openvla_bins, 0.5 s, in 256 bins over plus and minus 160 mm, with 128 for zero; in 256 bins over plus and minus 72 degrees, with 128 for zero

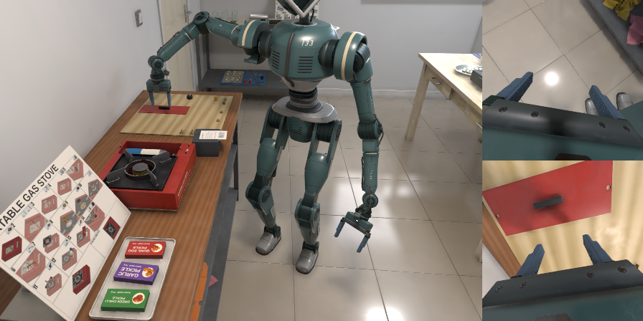R -406 -291 1862, 1 84 54, 99 5 -9, 76. L 464 355 1592, -41 90 16, -61 -40 69, 110. Base. Camera 1618, -1 -85 -53

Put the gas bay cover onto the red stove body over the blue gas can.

125 104 177 128 128 128 176 128 128 128 128 128 128 255 128 128 128
